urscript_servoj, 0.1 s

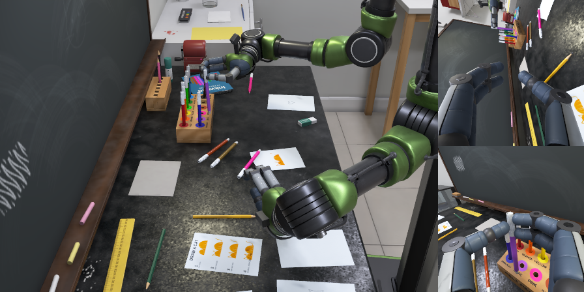R joints 22 0 86 85 -104 -2, 547 -156 181, 73 68 -8, 68 -74 0, 4, tips 0 -10 129, 12 10 130, -12 11 130. L joints 49 -12 106 40 -109 -100, 377 262 143, 46 -87 -15, -13 10 -99, 22, tips 0 20 146, 12 -19 147, -12 -18 146. Torso joints 643. Base. Camera 326 1044 734, 13 -83 -54, -99 -14 -2
servoj([0.3755, 0.0002, 1.5028, 1.4898, -1.8146, -0.0343]) # right
rq_move(247) # right
set_thumb([0.000, -0.010, 0.129]) # right
set_index([0.012, 0.010, 0.130]) # right
set_middle([-0.012, 0.011, 0.130]) # right
servoj([0.8491, -0.2037, 1.8454, 0.6907, -1.9061, -1.7486]) # left
rq_move(211) # left
set_thumb([0.000, 0.020, 0.146]) # left
set_index([0.012, -0.019, 0.147]) # left
set_middle([-0.012, -0.018, 0.146]) # left
set_torso([0.643])
set_base([0.000, 0.000, 0.0000])

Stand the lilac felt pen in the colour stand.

servoj([0.3641, 0.0512, 1.4032, 1.5015, -1.7924, -0.0934]) # right
rq_move(255) # right
set_thumb([0.000, -0.008, 0.128]) # right
set_index([0.012, 0.008, 0.129]) # right
set_middle([-0.012, 0.009, 0.129]) # right
servoj([0.8499, -0.2040, 1.8456, 0.6909, -1.9064, -1.7494]) # left
set_thumb([0.000, 0.019, 0.146]) # left
set_middle([-0.012, -0.019, 0.146]) # left
set_base([0.000, 0.000, 0.0001])
